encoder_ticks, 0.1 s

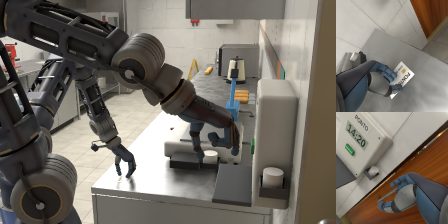R joints 22 -23 -22 131 10 26 -14, 461 -361 384, 20 3 -98, 79 -60 14, 31, tips 13 10 104, 13 69 106, 5 37 62, -8 34 55. L joints 47 47 8 114 -122 -31 39, 578 345 14, -7 7 -100, -70 71 9, 18, tips 13 -24 105, 18 -55 105, 4 -54 105, -10 -55 102. Torso joints 641. Camera 86 -808 625, 50 82 -28, 85 -52 -1
2300,1790,1795,3543,2161,2344,1890,31,13,10,104,13,69,106,5,37,62,-8,34,55,2584,2584,2137,3342,657,1695,2497,18,13,-24,105,18,-55,105,4,-54,105,-10,-55,102,641

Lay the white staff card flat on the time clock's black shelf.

2301,1790,1796,3542,2161,2345,1891,31,13,10,104,13,69,106,5,37,62,-8,34,55,2610,2586,2121,3345,645,1682,2474,18,12,-24,104,18,-54,105,4,-54,105,-10,-55,102,640
